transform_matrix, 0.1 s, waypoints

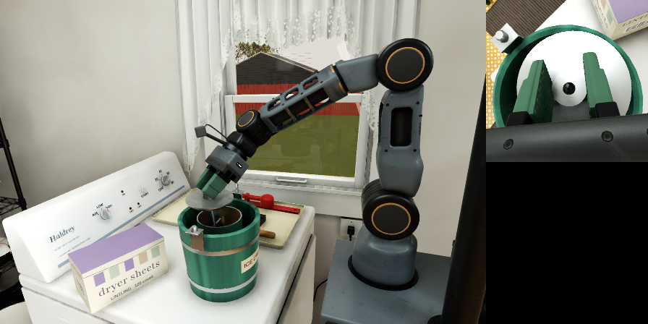R 479 133 251, 44 59 -67, 81 -59 0, 31. Base. Camera 138 698 525, 38 -87 -31, -92 -39 -4
matrix: 0.396 0.807 0.439 0.479 0.547 -0.591 0.593 0.133 0.738 0.005 -0.675 0.251; gripper: 0.031
base: 0.000 0.000 0.000

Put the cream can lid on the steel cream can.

matrix: 0.399 0.806 0.437 0.480 0.548 -0.592 0.590 0.135 0.735 0.004 -0.678 0.240; gripper: 0.000
